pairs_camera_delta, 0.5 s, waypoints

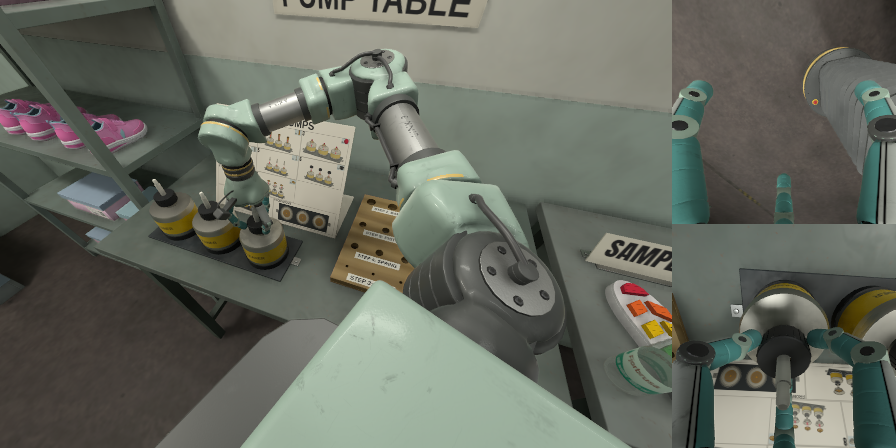R -195 -5 616, 0 67 74, -69 -54 48, 52, tips 0 -34 146, 30 17 146, -29 17 146. L -458 398 148, 0 67 74, 35 -69 63, 142, tips 0 82 147, 71 -41 147, -71 -41 147. Base. Head -50 48. Camera 566, 0 -67 -74

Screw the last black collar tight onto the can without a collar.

R: position x=+0 y=+1 z=+0 rotation rx=+0.4 ry=+13.8 rz=+15.9 grip=-19 thumb thumb_x=+0 thumb_y=+3 thumb_z=+0 index index_x=-4 index_y=-2 index_z=+0 middle middle_x=+3 middle_y=-3 middle_z=+0 | L: position x=+0 y=+0 z=+0 | base forward=+0 left=+0 turn_left=+0.0
